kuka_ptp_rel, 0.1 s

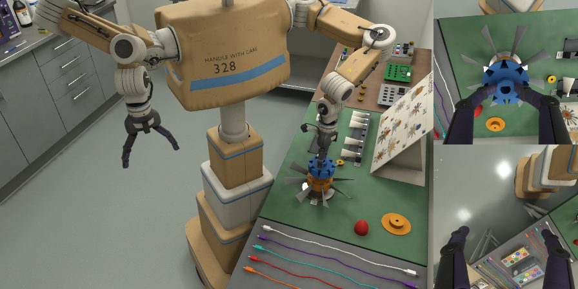R joints -15 131 20 133 -61 28 63, 272 -386 1167, 0 0 -100, 0 100 0, 126, tips 0 -74 146, 0 74 147. L joints 83 22 -110 104 -69 -12 119, 331 184 931, 0 0 -100, -63 78 0, 25, tips 0 21 145, 0 -21 146. Torso joints 640. Base. Camera 1056 -497 1809, -72 28 -63, 42 90 -8

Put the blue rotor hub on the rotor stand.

L: PTP_REL {A1 -0.34, A2 -0.08, A3 -0.11, A4 -0.39, A5 0.24, A6 -0.22, A7 -0.31}
L: GRIP(10.5)
